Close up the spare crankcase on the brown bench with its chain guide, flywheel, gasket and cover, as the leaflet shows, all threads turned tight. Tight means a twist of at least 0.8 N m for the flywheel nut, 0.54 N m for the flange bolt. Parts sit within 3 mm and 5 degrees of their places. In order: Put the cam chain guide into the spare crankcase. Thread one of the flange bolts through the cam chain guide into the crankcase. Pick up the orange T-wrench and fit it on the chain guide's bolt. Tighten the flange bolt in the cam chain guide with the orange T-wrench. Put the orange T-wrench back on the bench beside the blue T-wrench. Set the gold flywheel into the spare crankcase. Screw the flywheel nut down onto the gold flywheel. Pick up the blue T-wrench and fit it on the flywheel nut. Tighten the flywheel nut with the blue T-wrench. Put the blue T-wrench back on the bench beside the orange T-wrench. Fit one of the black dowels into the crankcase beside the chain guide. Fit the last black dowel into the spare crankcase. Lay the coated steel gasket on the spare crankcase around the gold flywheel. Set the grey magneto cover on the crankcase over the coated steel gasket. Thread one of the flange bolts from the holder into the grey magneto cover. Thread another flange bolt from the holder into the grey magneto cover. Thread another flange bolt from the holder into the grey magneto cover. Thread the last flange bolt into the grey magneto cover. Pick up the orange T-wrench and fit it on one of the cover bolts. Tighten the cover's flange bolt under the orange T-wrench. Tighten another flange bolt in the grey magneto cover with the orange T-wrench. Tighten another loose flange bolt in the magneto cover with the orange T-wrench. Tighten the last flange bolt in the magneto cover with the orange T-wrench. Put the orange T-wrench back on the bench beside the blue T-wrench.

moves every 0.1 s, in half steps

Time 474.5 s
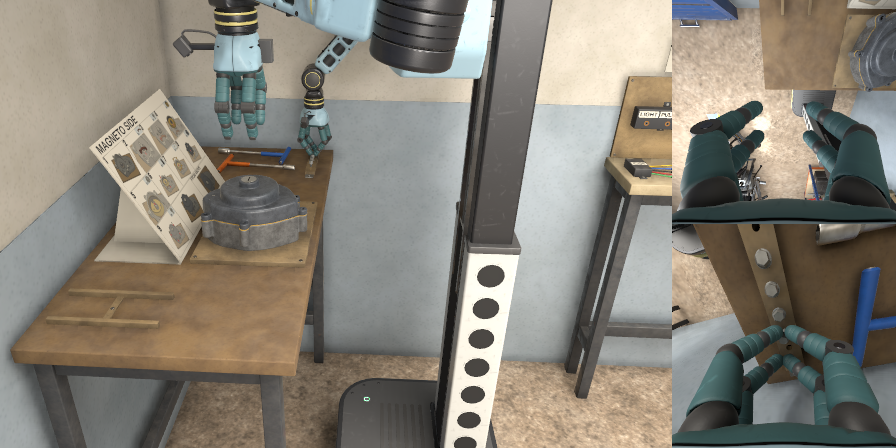C528 R485660672501600500405501530001t519491630i519509631m481505631r481492631e534548663 L465570464500600501506499600044t519531631i519470631m481469631r481530631e521525413

R502484500
R502478500
R502476502i500497499
R502476500m500495498
R502472498
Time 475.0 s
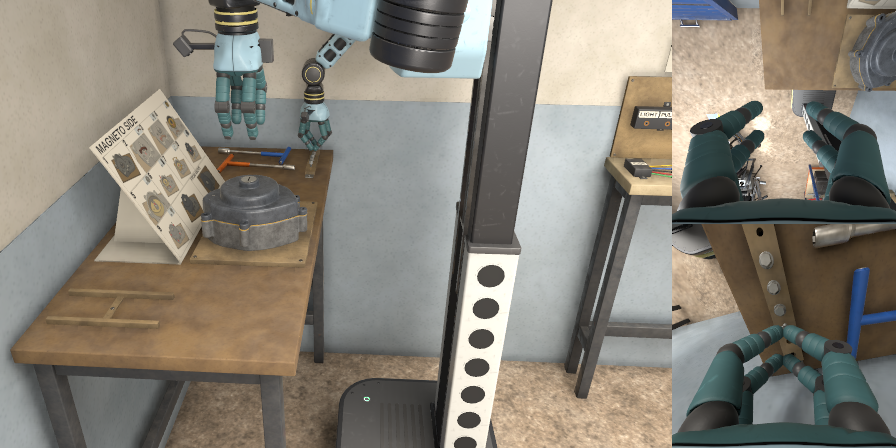C528 R485656672501600500405501530000t519492630i519507630m481505631r481492631e536545664 L465570464500600501506499600044t519531631i519470631m481469631r481530631e521525413

R499458486500494500500t500503501i500497501m500499500r500504500
R495442466500484500500
R488430437500462500500t500503501m500499500
R482424410498440500500t500503499i500495498m500494498r500506498
R477426386498422500500t500504498i500493497m500492497r500507497
